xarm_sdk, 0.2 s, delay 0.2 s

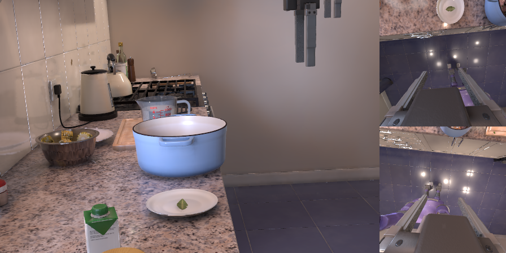R 318 -146 428, 0 0 -100, 0 -100 0, 80. L 478 212 343, 0 0 -100, 0 -100 0, 80. Camera 720 1223 439, 0 -98 -22, -100 1 -5
right.set_servo_cartesian([318.2, -146.1, 427.8, -180.0, 0.0, 0.0])
right.set_gripper_position(850)
left.set_servo_cartesian([478.4, 211.9, 342.8, -180.0, 0.0, 0.0])
left.set_gripper_position(850)

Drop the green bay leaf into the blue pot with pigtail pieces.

left.set_servo_cartesian([490.9, 208.4, 330.9, -180.0, 0.0, 0.0])
